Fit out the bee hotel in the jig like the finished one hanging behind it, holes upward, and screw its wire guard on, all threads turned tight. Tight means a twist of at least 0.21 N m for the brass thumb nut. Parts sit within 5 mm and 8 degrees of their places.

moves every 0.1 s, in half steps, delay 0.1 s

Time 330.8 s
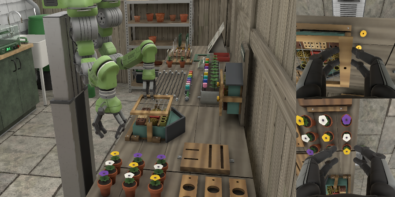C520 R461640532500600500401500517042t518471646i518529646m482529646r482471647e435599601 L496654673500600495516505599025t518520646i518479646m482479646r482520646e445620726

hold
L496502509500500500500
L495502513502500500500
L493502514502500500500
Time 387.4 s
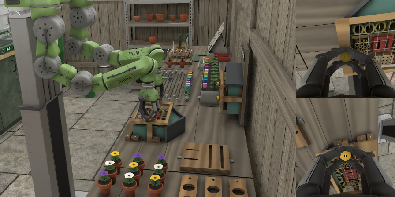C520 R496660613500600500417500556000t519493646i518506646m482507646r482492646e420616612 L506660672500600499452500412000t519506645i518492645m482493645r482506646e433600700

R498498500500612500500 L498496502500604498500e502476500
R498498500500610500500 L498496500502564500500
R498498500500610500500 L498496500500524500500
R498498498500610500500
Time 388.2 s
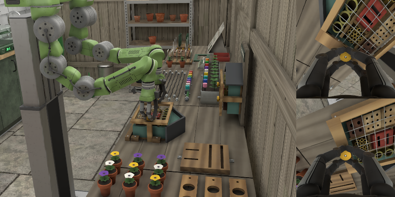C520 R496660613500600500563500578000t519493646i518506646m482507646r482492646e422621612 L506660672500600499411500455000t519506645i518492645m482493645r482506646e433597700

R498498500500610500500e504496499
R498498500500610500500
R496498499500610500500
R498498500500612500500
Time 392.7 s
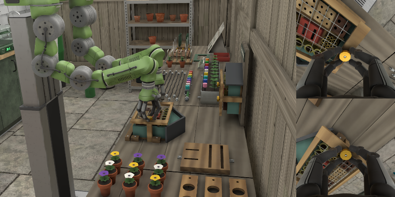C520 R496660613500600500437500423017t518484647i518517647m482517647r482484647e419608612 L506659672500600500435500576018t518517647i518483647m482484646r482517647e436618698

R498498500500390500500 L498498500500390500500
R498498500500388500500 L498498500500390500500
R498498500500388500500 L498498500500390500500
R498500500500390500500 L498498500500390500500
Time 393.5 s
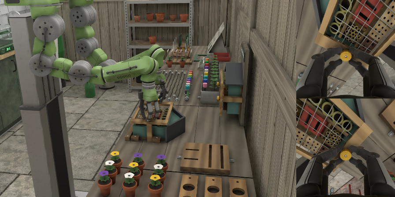C520 R496660613500600500552500414017t518484647i518517647m482517647r482484647e419602612 L506659672500600500406500465018t518517647i518483647m482484646r482517647e438623698

hold
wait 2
L498498498
R496498499
hold
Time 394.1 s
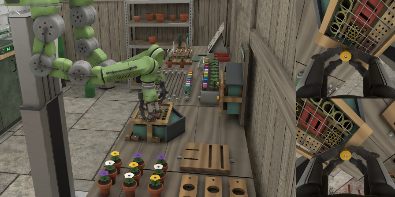C520 R496660613500600500551500414017t518484647i518517647m482517647r482484647e419602612 L506659672501600500406501465018t518517647i518483647m482484646r482517647e437623698

hold
hold
Rt500505500i500495500m500495500r500505500 Lt500495500i500505500m500504500r500495500
hold
Rt500505500i500495500m500495500r500505500 Lt500495500i500505500m500505500r500495500
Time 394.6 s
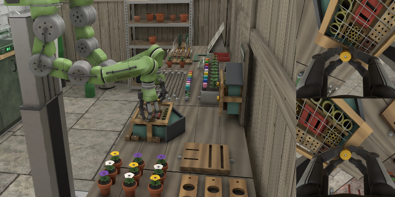C520 R496660613500600500551500414010t518488647i518513647m482513647r482487647e419602612 L506659672501600500406501465010t518513647i518487647m482487646r482513647e437623698

Rt500505500i500499500m500495500r500505500 Lt500495500i500506500m500505500r500495500
Rt500501500m500495500r500505500 Lt500500499i500505500m500505500r500495500
Rt500499500m500495500r500506500 Li500506500m500499500r500495500
Rm500497500r500506500 Lt500496498i500504498m500503498r500497498
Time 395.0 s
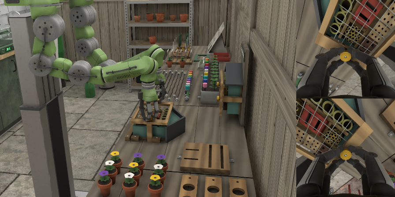C520 R496659613500600500551500414009t518489647i518514647m482509647r482491647e419602612 L506659672501600500406501465006t518513647i518490648m482489647r482510647e437623698

Rt500506498i500493498m500496498r500504498 Lt500491498i500508496m500508497r500493497
Rt500508498i500491497m500494497r500505497 Lt500490497i500510495m500511496r500491495
Rm500494497r500504497 Lr500491496
R498498500500524498500 L498498500500524500500r500491496
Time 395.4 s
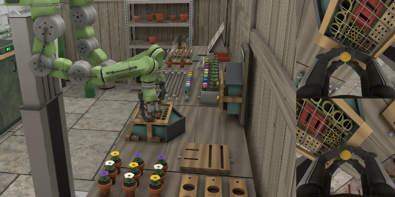C520 R496660613500600500549500413004t519492647i518511647m482507646r482493646e419602612 L506659672501600500406501467000t519507645i518492646m482492646r482508646e437623698

R498498500500568500500 L498496500500566500500
R498498500500600500500r500505498 L496496501500598500500t500498499i500506497m500504498r500495498
R498498500500610500500 L498496500500608500500t500497499r500495498
R498498500500612500500t499505497i500493497m500493497r500506497 L498496500500608500500i500507497m500505498r500494498
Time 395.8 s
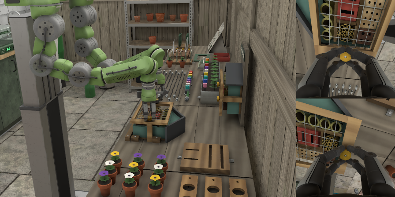C520 R496660613500600500490500400003t519492647i518510646m482507646r482493646e419605612 L506659672500600500404500526000t519507645i518492646m482492645r482508646e437621698

R498498500500612500500t499506497i500492496m500492496r500508496 L496496501500610500500t499496498i500508496m500506497r500492496
R498498500498612500500 L496498501500610500500i500509496m500507497
R498498500498612500500i500493497 L498498500500608500500t499496498
R498498498500612500500i500494498 L498496500500608500500
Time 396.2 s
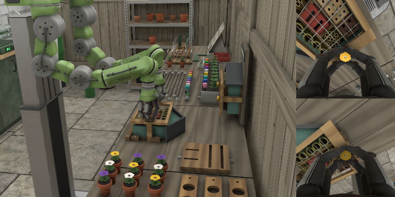C520 R496660613500600500414500449000t519493646i518509645m482507646r482494646e419609612 L506659672500600500462500592000t519506645i518492646m482493645r482507646e436618698

R498496498500612500500 L496496501500608498500
R498496498500612500500 L496496501500608498500
R498498498500612500500 L496496501502608500500
R498498498500612500500 L496496501502608500500
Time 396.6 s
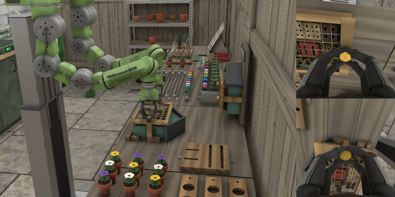C520 R496660613500600500404500529000t519493646i518509646m482507646r482494646e420612612 L506660672500600500540500592000t519506645i518492646m482493645r482507646e435616699

R496498499500612500500 L496496501500610500500
R496498501500612500500 L496496501500610500500e500480500
R496498501500612500500 L496496501500608498500
R496496501500612500500 L496496501500608498500
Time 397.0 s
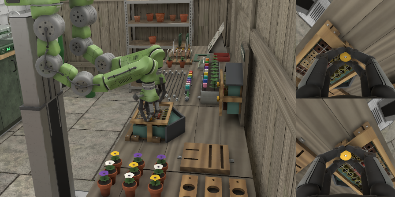C520 R496660613500600500457500590000t519493646i518509646m482507646r482494646e421616612 L506660672500600500594500534000t519506645i518492646m482493645r482507646e435612699

R496498501500612500500 L496496501500610500500
R498498500500612500500 L498496500502610500500
R498498500500612500500 L498496500500608498500
R498498500500610500500 L496496501500608498500
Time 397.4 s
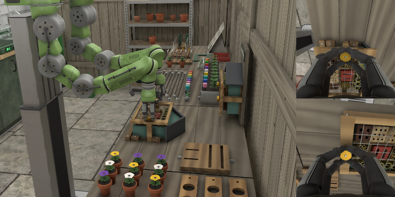C520 R496660613500600500528500596000t519493646i518509646m482507646r482494646e421619612 L506660672500600500594500465000t519507645i518492646m482493645r482508646e434609699

R498496500500610500500 L498496500500608500500e500478500
R498498500500612500500 L498496500500608500500
R498498500500612500500 L498496500500610500500
R498496500500612500500 L498496500500610500500
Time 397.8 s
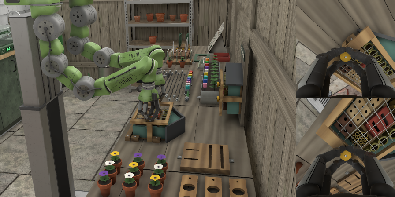C520 R496660613500600500590500544000t519493646i518508646m482507646r482494646e422621612 L506660672500600500539500408000t519507645i518492646m482493645r482508646e434605699

R498498500500612500500e502502500 L498496500500608500500e504492499
R498498500500612498500 L496496501500608498500e498482500
R498496500500612498500i500496499 L496496501500608498500
R498496500500612500500 L496496501500608500500
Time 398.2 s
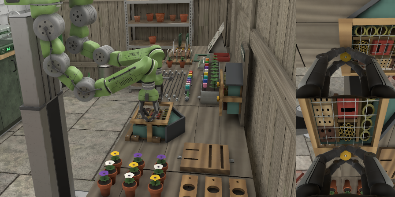C520 R496660613500600500593500463000t519493646i518508646m482507646r482494646e423623612 L506660672501600500461500408000t519507645i518492646m482493645r482508646e433601700

R498498500500612500500 L498496500500608500500
R498498500500588500500 L498496500500586500500
R498498500500542500500 L496496501500542500500
Lt500497499i500507497m500505498r500493497
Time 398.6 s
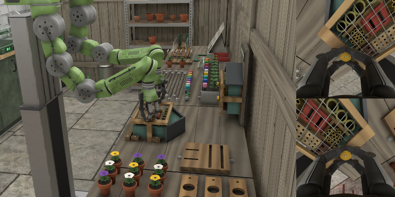C520 R496660613500600500556500417000t519493646i518508646m482507646r482494646e423624612 L506660672500600500416500445000t519507645i518492646m482493645r482507646e433599700

Lt500496499i500508497
Lt499496498i500509496m500506497r500492497
Rt500503499i500498499m500496499r500504499 Lt499497498i500507496m500505497r500494497
Rt500499500i500499500m500499500r500501500 Lt499502500i500501498m500499499r500500499
Ri500501500m500501500r500499500 Lt499508501i500494500m500493501r500507500
R498498500t500499500i500502500m500502500r500499500 Lt499510501i500492501m500491501r500509501
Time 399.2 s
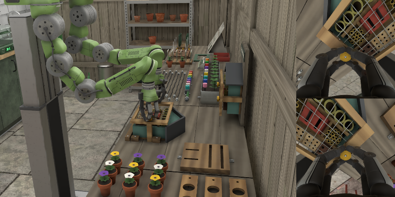C520 R496660613500600500556500417001t519492646i518509646m482507646r482493646e424624612 L506660672500600500416500445000t519507645i518491646m482492645r482508645e433599700

Rt500498500i500503500m500503500r500498500 Lt500509501i500492501m500491501r500509501
Rt500497500i500504500m500503500r500497500 Lt500505501m500493501r500505501
Rt499493500i500508501m500507500r500492500 Lt500501500i500498500m500498500r500501500
Rt499493500i500509501m500508500r500490500 Lt500499500m500501500
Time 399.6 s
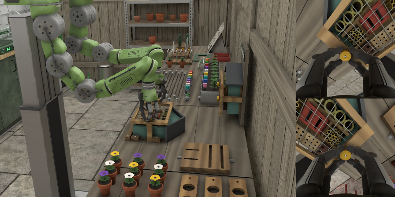C520 R496660613500600500556500417007t519489646i518512646m482511646r482491646e424624612 L505659672500600500416500445019t518518647i518483647m482482646r482517646e433599700

Rt500496500m500506500r500491500
Ri500501500m500502500r500496500
R496498501500476500500i500498499r500500501 L498498500500476500500
R496498499500432500500i500498499r500502500 L498498500500432500500
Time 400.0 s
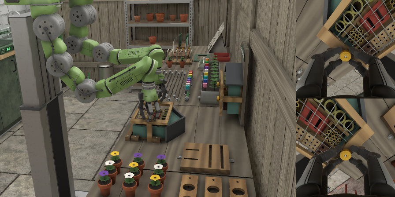C520 R496660613500600500558500418019t519483646i518519647m482517646r482482646e424624612 L506659672500600500418500443017t518516647i518483647m482484646r482517646e433599700

R498498498500400500500i500498500r500502500 L498498500500400500500
R498498500500390500500m500500501 L498498500500390500500
R498498500500390500500 L498500500500390500500
R498500500500388500500 L498500500500388500500
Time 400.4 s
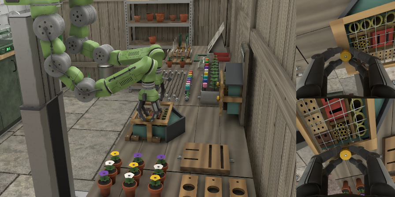C520 R496660613500600500597500477017t519483646i518516646m482517647r482483646e423622612 L506659672500600500475500403017t518516647i518483647m482484646r482517646e434603699

R498498500502388500500 L498498500500388500500
R498498500500390500500 L496498501500388500500
R498498500500390500500 L496500501500390500500
R498498500500388500500 L498500500500390500500
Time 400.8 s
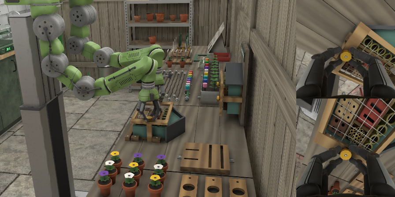C520 R496660613500600500583500556017t519483646i518516647m482517647r482483646e422620612 L505659672500600500555500416017t518516647i518483646m482484646r482517646e434607699

R498498500500388500500 L498498500500388500500
R498498500500388500500 L498498498500388500500
R498500500500388500500e500494500 L498498500500388500500e504508497
R498498500500388500500 L498500500500388500500
